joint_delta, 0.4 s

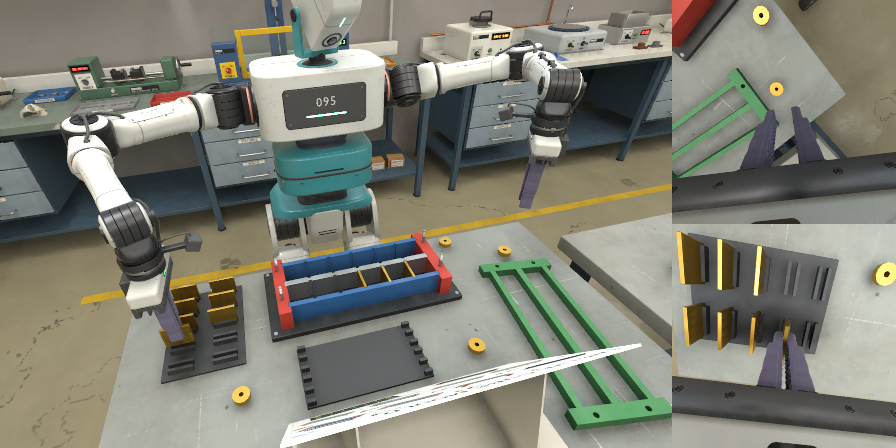R joints 99 61 -106 87 -85 81 -66, 496 -394 883, 1 0 -100, 100 1 1, 5. L joints 126 74 -118 105 100 -94 85, 409 410 983, 0 0 -100, -84 55 0, 23. Torso joints 341. Base. Camera 1024 -175 1464, -79 17 -59, 24 97 -4

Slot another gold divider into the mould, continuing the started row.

R566470528547534580450495 L497501498502497504500500 T503 B500500500
